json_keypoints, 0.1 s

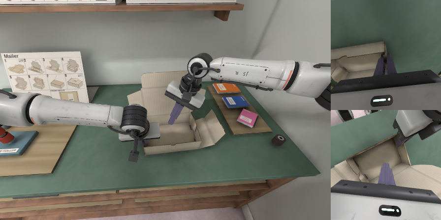R 519 -42 120, 3 29 -96, 47 84 27, 0. L 469 76 47, 35 3 -94, -8 100 0, 8. Base. Camera 151 -3 539, 72 -3 -69, -3 -100 0
{"right": {"points": [515.9, -77.0, 234.4, 514.8, -50.7, 116.9, 524.2, -33.9, 122.3]}, "left": {"points": [427.3, 72.5, 159.4, 467.6, 90.2, 46.9, 469.9, 62.4, 46.8]}, "base": [0.0, 0.0, 0.000]}

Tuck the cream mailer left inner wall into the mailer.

{"right": {"points": [519.5, -56.8, 233.8, 516.5, -24.1, 118.0, 521.3, -5.9, 124.7]}, "left": {"points": [427.5, 72.0, 152.8, 467.2, 85.3, 39.9, 468.8, 65.4, 39.9]}}
